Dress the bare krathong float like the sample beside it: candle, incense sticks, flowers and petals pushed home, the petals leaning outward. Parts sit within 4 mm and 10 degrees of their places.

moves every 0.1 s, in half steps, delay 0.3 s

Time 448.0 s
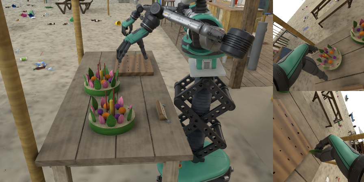C527 R480608705498596528406508466003t515537624i524555626m507556625r490541559l479540554e586561706 L494583493500600500598500519096t515512623i521394624m504394625r487393622l472396602e587557452

R511474468500462498500
R509476466498464498500
R509482468498464498500
R509482468500462500500e494490496
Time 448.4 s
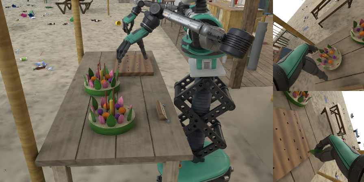C527 R482600698491596527420509441003t515537624i524555626m507556625r490541559l479540554e587561706 L493583493500600500598500519096t515512623i521394624m504394625r487393622l472396602e587557452

R509486468500462500500e492488498
R509484468500462500500
R509488468500464498500
R509490468498464498500
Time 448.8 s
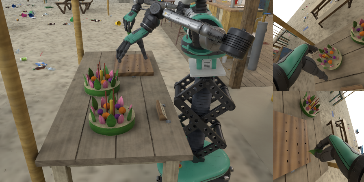C527 R484596691484596523439509421003t515537624i524555626m507556625r490541559l479540554e586559706 L493583493500600500598500519096t515512623i521394624m504394625r487393622l472396602e587557452

R509492468498462498500
R509492470500462500500
R509494470500462500500
R509494468500462498500
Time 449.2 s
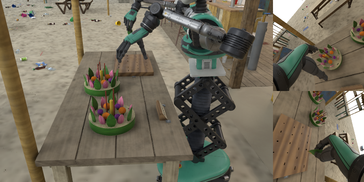C527 R485594684479596518463509408003t515537624i524555626m507556625r490541559l479540554e583558705 L493584493500600500598500519096t515512623i521394624m504394625r487393622l472396602e587557452

R509496468500464498500
R509496470500466500500
R505498482498478500500e490492496
hold
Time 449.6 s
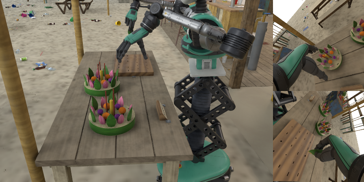C527 R487592677475596512490509401003t515537624i524555626m507556625r490541559l479540554e579557705 L494583493500600500598500519096t515512623i521394624m504394625r487393622l472396602e587557452

hold
hold
hold
hold
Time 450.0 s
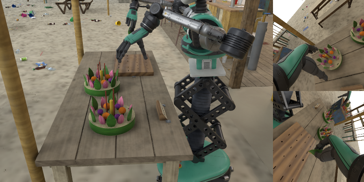C527 R488592674474596508503509400003t515537624i524555626m507556625r490541559l479540554e577556704 L493583493500600500598500519096t515512623i521394624m504394625r487393622l472396602e587557452

B500505505
B500513513
R500498496 B500523523
B500531533
B500539541
R500496492502500500500 B499546548
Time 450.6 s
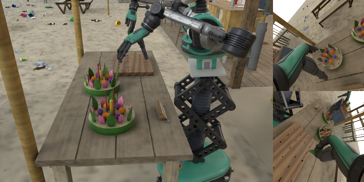C527 R486592671473596507504508400003t515537624i524555626m507556625r490541559l479540554e575556701 L495583490500600499598500520096t515512623i521394624m504394625r487393622l472396602e589557450

B499552554
R502498498 B498556558
B498558561
B498559562
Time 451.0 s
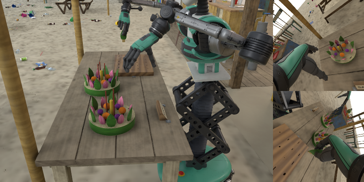C527 R474592641473596504516509402003t515537624i524555626m507556625r490541559l479540554e558556682 L503583462500600500595500531096t515512623i521394624m504394625r487393622l472396602e602557434

B498559562
B498557559
B499553555
B499547550
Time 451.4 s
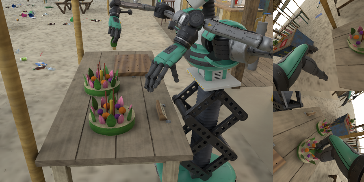C527 R462592594473596500533509406003t515537624i524555626m507556625r490541559l479540554e538556650 L523584423500600500588500548096t515512623i521394624m504394625r487393622l472396602e625557413

B499541544
B500534536
B500526527
B500517517
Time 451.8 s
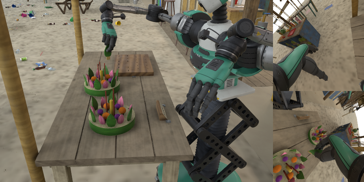C527 R459592548473596495548509413003t515537624i524555626m507556625r490541559l479540554e524556616 L547584390500600500579500562096t515512623i521394624m504394625r487393622l472396602e649557398

B500507508
hold
hold
hold
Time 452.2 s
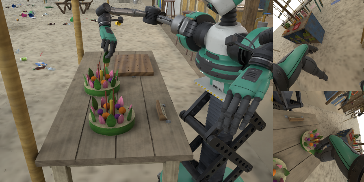C527 R461592525473596493555509417003t515537624i524555626m507556625r490541559l479540554e520556599 L562584375500600500573500568096t515512623i521394624m504394625r487393622l472396602e663557391

hold
hold
R512498488500484500500
R521498481500468500500
